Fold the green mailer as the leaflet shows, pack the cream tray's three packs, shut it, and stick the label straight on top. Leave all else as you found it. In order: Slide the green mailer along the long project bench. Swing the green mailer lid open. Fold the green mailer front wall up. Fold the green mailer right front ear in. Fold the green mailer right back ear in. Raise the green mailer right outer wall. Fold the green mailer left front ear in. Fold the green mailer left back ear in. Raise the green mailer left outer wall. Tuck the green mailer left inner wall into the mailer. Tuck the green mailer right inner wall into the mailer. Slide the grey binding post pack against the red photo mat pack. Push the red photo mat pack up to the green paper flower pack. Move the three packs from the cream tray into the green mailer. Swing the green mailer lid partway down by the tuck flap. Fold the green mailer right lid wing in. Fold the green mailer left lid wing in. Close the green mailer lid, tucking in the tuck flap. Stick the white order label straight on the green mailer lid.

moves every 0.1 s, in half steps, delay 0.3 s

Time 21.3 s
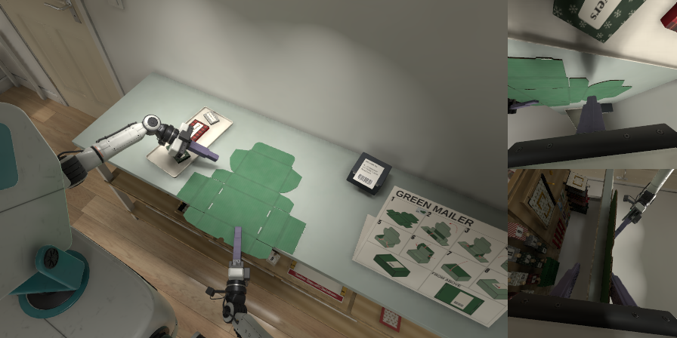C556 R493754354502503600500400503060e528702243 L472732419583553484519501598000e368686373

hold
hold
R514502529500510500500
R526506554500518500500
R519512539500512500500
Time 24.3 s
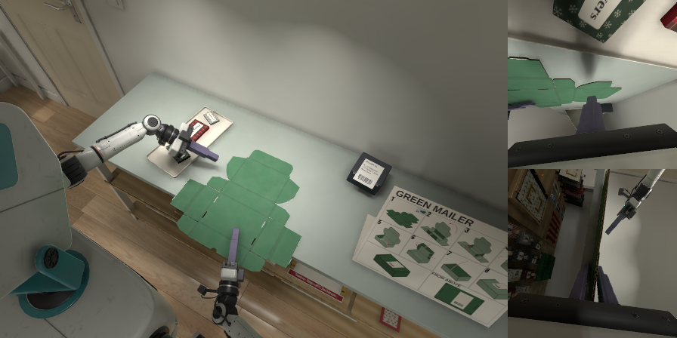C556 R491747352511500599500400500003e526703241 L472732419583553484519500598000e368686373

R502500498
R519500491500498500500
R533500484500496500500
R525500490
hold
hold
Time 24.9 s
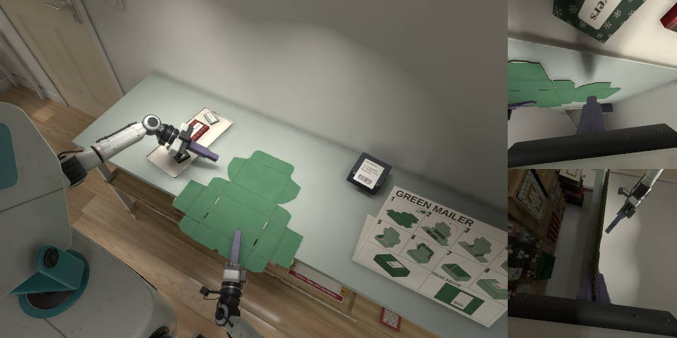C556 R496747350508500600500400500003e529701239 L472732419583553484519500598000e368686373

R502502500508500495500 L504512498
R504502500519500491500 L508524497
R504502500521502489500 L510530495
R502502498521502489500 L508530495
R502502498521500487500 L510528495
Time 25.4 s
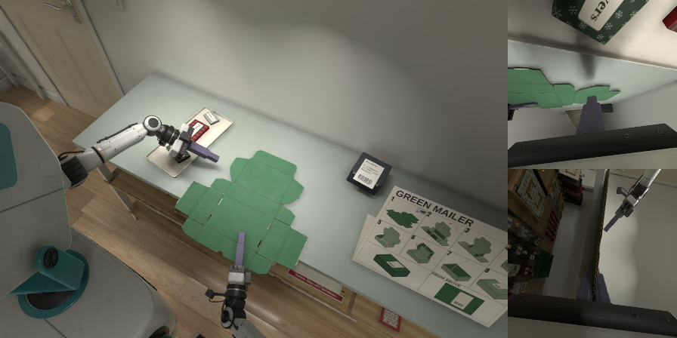C556 R497747350508492599496400493003e527702240 L473735419583553484519500598000e369687372

R502502498519500489500 L513526493
R500502500510500495500 L531518482
L552510472
L560506468
L560504468
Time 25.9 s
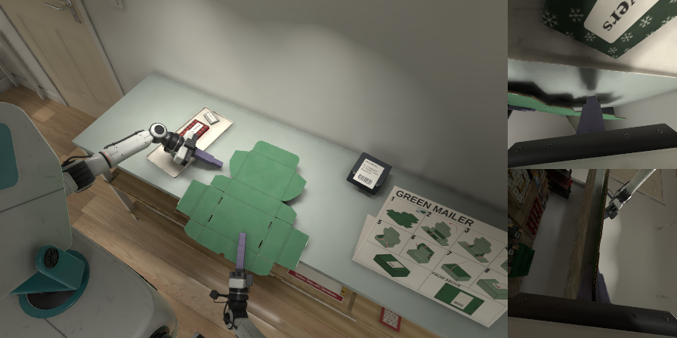C556 R497748349507474596487404476003e521708245 L477742416583553484519501598000e374689371

L561504466
R502500500498500500500 L556502468
R502502502485500507500 L532490474500502500500
R500504502473498514500 L507476482502506500500
R498508502467496516500 L495468486500508500500
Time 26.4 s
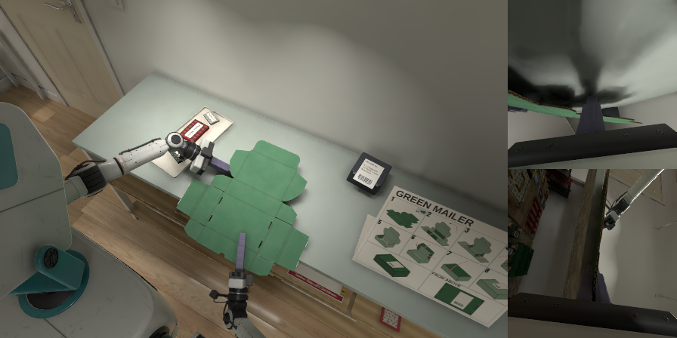C556 R497748349509475596487404476003e521708245 L494744407583553484519501598000e383691368

R496512500467496514500 L491466485500510498500
R496514500473496508500 L487458479500520498500e493480516
R496514498484496503500 L486452473500530500500e510468523
L482454469500536500500
R498516498 L477460460498536500500
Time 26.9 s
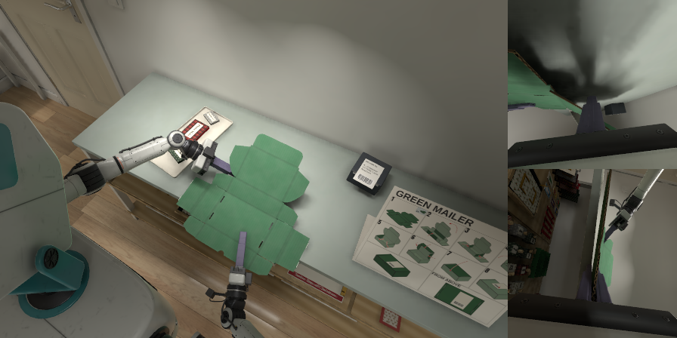C556 R497747350510496599500400496007e528702239 L492734401580553473532500595000e381689371

L473466454498526500500
L470474448500512500500
L468486444500498500500
L468496442498488500500
L468506440498490500500
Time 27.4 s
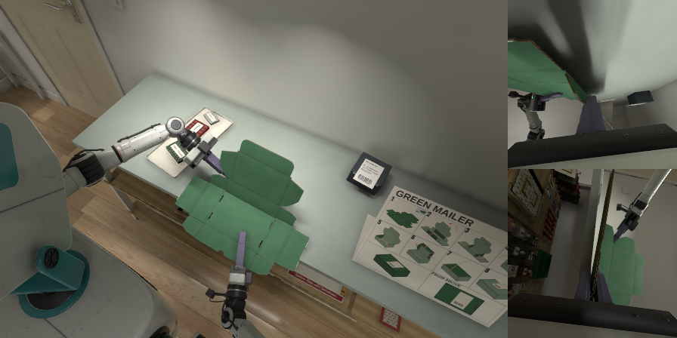C556 R497747350509495599500400495008e528702239 L486726390573553456552499585000e378685373

L468518436496496500500
L470532436
L471542450e461510483
L482528471498500502500e476504492
L495510492
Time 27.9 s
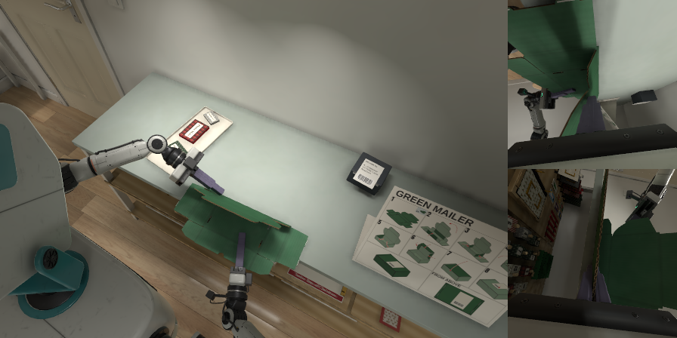C556 R496747349508497600499400497003e529701238 L478729375576553462545499589000e359691368

L516484527
L534464563498506502500
L543472577500510502500
L543492573500516502500
R504510500 L539504567500512500500
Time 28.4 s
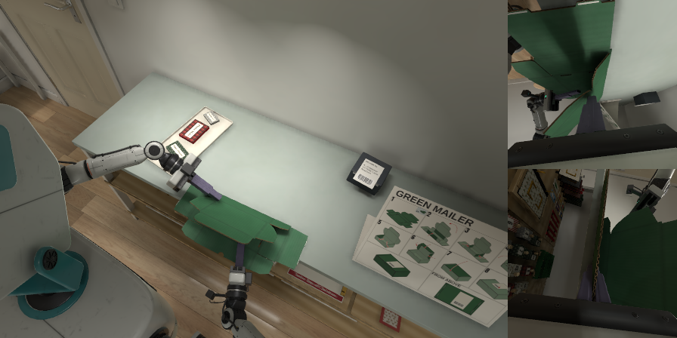C556 R497747349509498600499400498003e529701238 L479727378576552461546500589000e362689370

R504506500 L536516561500496500500
R502502500 L518524559502484502500
R502500500 L490520561504480502500
R502498500 L459510565504480502500
L431502567502486504500
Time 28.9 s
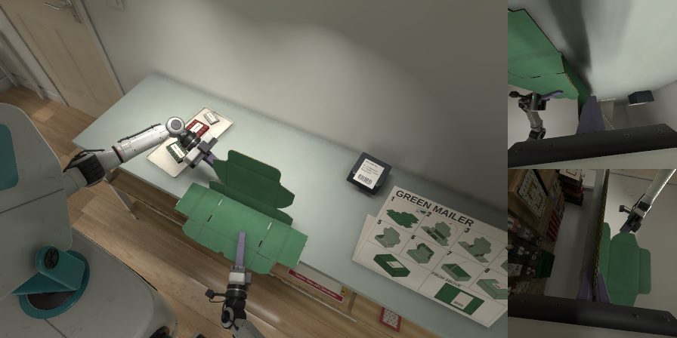C556 R497747350509499600500400499003e529701238 L488728396574553458549501587000e384684373

L414490550503492508500e439482514
L409476514505496512500e409480510
L425474489505500512500
L461488487
L492498495500500502500
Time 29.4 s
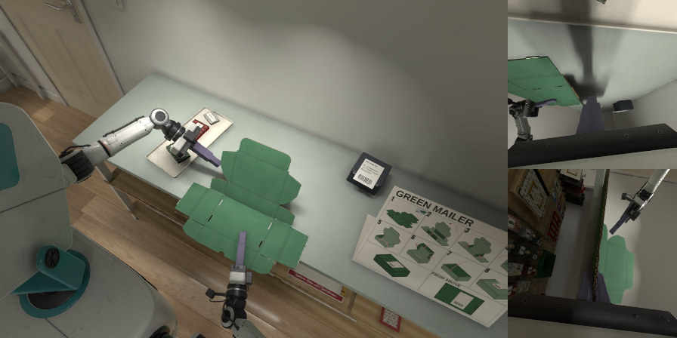C556 R497747350509500600500400500003e529700237 L470726409575559469538500592000e368681375

hold
hold
L500500498500502500500
R500500500500500500517 L500500496
L498500466502498504500
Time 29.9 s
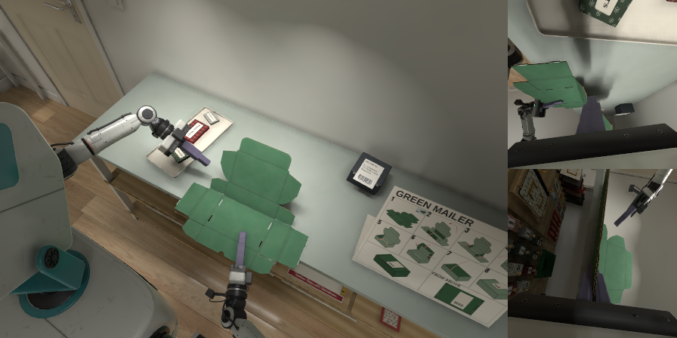C556 R497747350509500600500400500003e529700237 L465725408573561470538500592000e362680375

L497500428503494508500
L506510410505496510500
L522522409505500514500
L544530421505502516500
R500500498 L559530432507504517500
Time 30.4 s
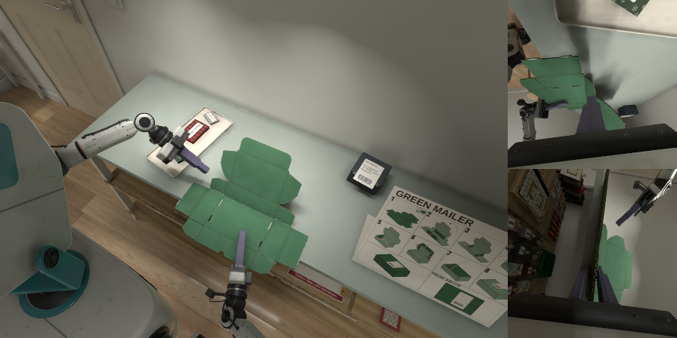C556 R497747350509500600500400500020e529700237 L465726395570566473536499593000e354681373

R499498484 L567528439507504517500
R498498470 L570528441507504517500e582500510
R499498462 L572528443507504517500
R499498460 L574528445507504517500
R497498462e507490482 L574528445507506517500
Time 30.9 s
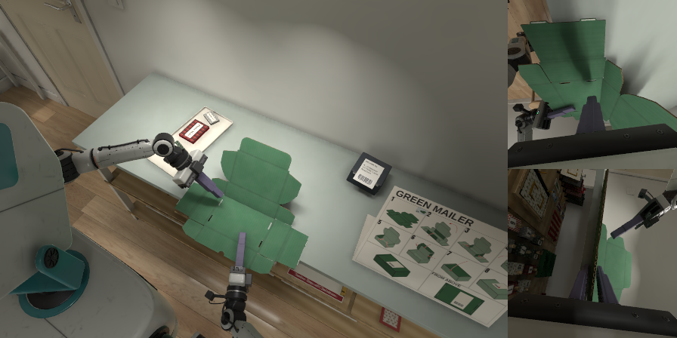C556 R497747346509500600500400500020e530700235 L481734375558578475539500592000e369683375

R499496464e507490486 L568528447507506515500
R500496478 L542526467505502508500
L515526489
R498500500 L500528500
L498528502
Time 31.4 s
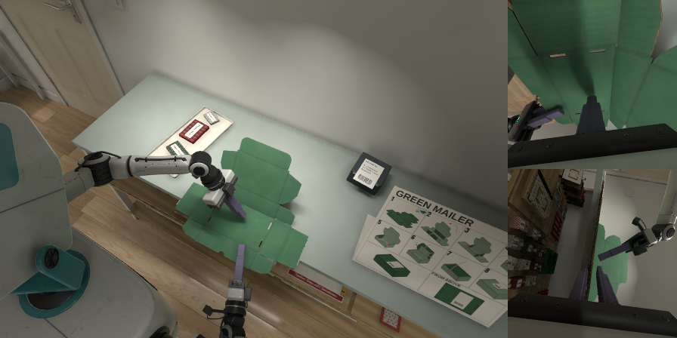C556 R496746336509500600500400500020e532697230 L499742361545587478543500590000e393683372

L500518498500500500500
hold
hold
hold
R502498502485502507500
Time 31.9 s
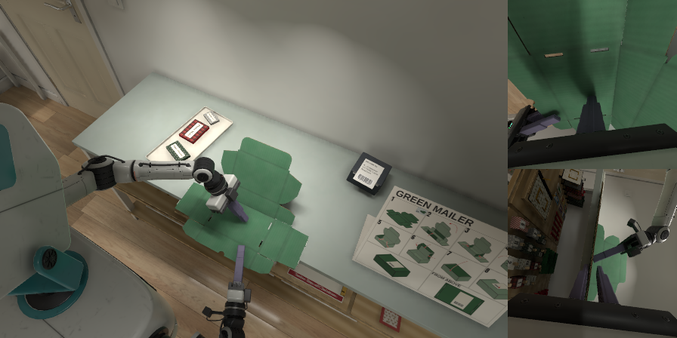C556 R496746336509500600500400500020e532697230 L499745361546586479543500590000e394684371

R504496504473502514500
R504492502469500518500
R502490502469500518500
R502492502469500516500
R500492502467498516500
R500490504467500518500
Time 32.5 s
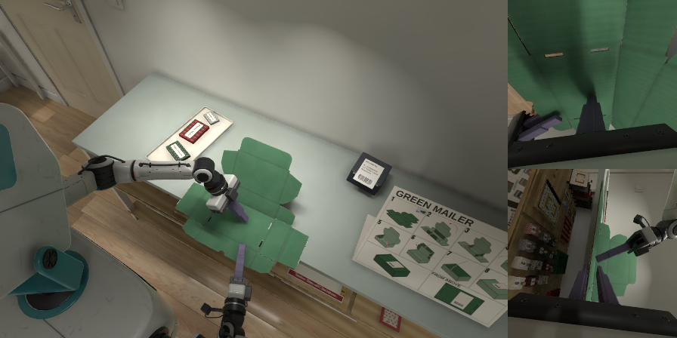C556 R497745337509521597511403520021e537690227 L499745361546586479543500590000e394684371

R500492504469500518500e529460520
R500492504469500518500
R502492502467500518500
R502492502467500518500
R502492504467500516500
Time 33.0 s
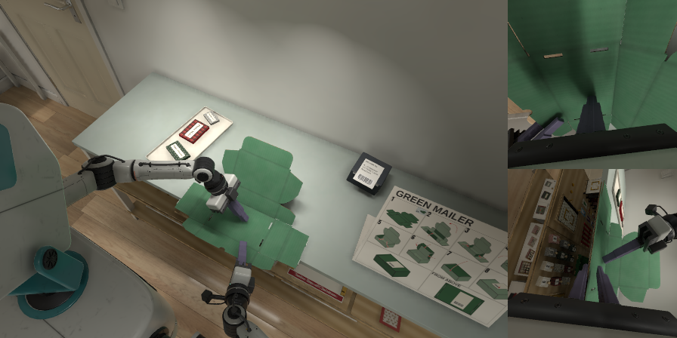C556 R496743337503550586525416548021e544679230 L499745361546586479543499590000e394684371

R504492504467500516500
R504488504467500518500
R504488506467500518500
R504488506467500518500 L496520498
R506488506467502518500
